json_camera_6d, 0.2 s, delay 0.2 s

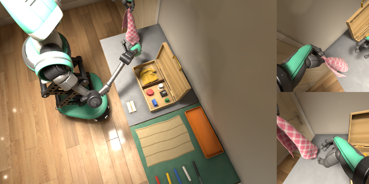R -39 -341 1289, -27 -45 85, 93 -34 12, 32, tips 15 23 124, 24 70 125, 6 71 125, -10 40 66, -21 39 59. L -68 -553 1192, 0 38 92, -99 16 -7, 0, tips 16 -53 122, 25 -64 125, 5 -55 123, -10 -43 56, -22 -42 51. Base. Camera 1230, 0 -38 -93
{"right": {"position": [-0.039, -0.341, 1.289], "rotation": [-0.231, -0.829, -0.510, 0.934, -0.336, 0.124], "gripper": 0.032, "thumb": [0.015, 0.023, 0.124], "index": [0.024, 0.070, 0.125], "middle": [0.006, 0.071, 0.125], "ring": [-0.010, 0.040, 0.066], "little": [-0.021, 0.039, 0.059]}, "left": {"position": [-0.068, -0.553, 1.192], "rotation": [0.172, 0.911, -0.376, -0.985, 0.159, -0.065], "gripper": 0.000, "thumb": [0.016, -0.053, 0.122], "index": [0.025, -0.064, 0.125], "middle": [0.005, -0.055, 0.123], "ring": [-0.010, -0.043, 0.056], "little": [-0.022, -0.042, 0.051]}, "base": [0.000, 0.000, 0.000]}

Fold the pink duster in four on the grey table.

{"right": {"position": [-0.039, -0.341, 1.289], "rotation": [-0.231, -0.829, -0.510, 0.933, -0.336, 0.124], "gripper": 0.032, "thumb": [0.015, 0.023, 0.124], "index": [0.024, 0.070, 0.125], "middle": [0.006, 0.071, 0.125], "ring": [-0.010, 0.040, 0.066], "little": [-0.021, 0.039, 0.059]}, "left": {"position": [-0.068, -0.553, 1.192], "rotation": [0.172, 0.911, -0.376, -0.985, 0.159, -0.065], "gripper": 0.000, "thumb": [0.020, -0.080, 0.107], "index": [0.021, -0.047, 0.119], "middle": [0.005, -0.044, 0.117], "ring": [-0.010, -0.042, 0.056], "little": [-0.021, -0.041, 0.051]}, "base": [0.000, 0.000, 0.000]}
